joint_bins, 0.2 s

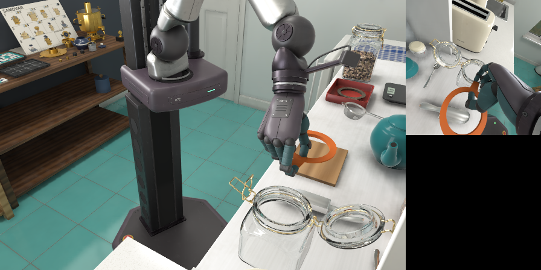R joints -16 29 -20 94 -20 34 89, 623 -36 164, 22 25 -94, 38 -91 -15, 17, tips 17 24 107, 17 68 108, 6 45 63, -10 42 56, -22 42 51. Torso joints 736. Base. Camera 929 -456 543, -70 47 -54, 55 83 0

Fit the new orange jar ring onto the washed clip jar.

157 141 140 104 143 135 100 5 128 128 128 128 128 128 128 128 128 128 128 128 128 128 128 128 128 128 128
